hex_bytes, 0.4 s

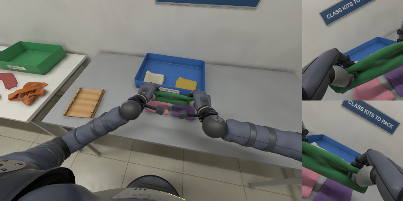R 187 474 370, -12 84 53, 19 -51 84, 0, tips 15 45 122, 21 58 125, 4 56 124, -13 52 120, -27 55 109. L 28 474 406, 35 84 42, -19 50 -84, 0, tips 16 -43 122, 21 -60 125, 4 -55 124, -13 -57 120, -28 -56 109. Base. Head 10 52. Camera 641, 0 79 61, 100 0 0

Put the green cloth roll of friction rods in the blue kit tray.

81D9A18C48CB7FA852FFF8008008008008008008008008008008008008008008007866548A77248187FAFFF800800800800800800800800800800800800800800800800800800800800
